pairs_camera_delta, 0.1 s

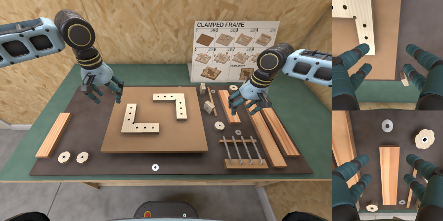R 303 -6 553, 0 64 77, -100 1 -1, 56, tips 19 -36 131, 19 36 131, -19 36 131, -19 -36 131. L -204 -50 488, 1 60 80, -100 1 0, 54, tips 19 35 131, 19 -35 131, -19 -35 131, -19 35 131. Base. Head 0 52. Camera 528, 0 -61 -79

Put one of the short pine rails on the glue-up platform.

R: position x=-4 y=+1 z=+14 rotation rx=+1.3 ry=-0.1 rz=+0.0 grip=+1 thumb thumb_x=+0 thumb_y=+0 thumb_z=+0 index index_x=+0 index_y=+0 index_z=+0 middle middle_x=+0 middle_y=+0 middle_z=+0 ring ring_x=+0 ring_y=-1 ring_z=+0 | L: position x=-71 y=+1 z=-15 rotation rx=-1.1 ry=-0.1 rz=+0.7 grip=+1 thumb thumb_x=+0 thumb_y=+0 thumb_z=+0 index index_x=+0 index_y=+0 index_z=+0 middle middle_x=+0 middle_y=+0 middle_z=+0 ring ring_x=+0 ring_y=+0 ring_z=+0 | head pan=+0.1 tilt=+0.0
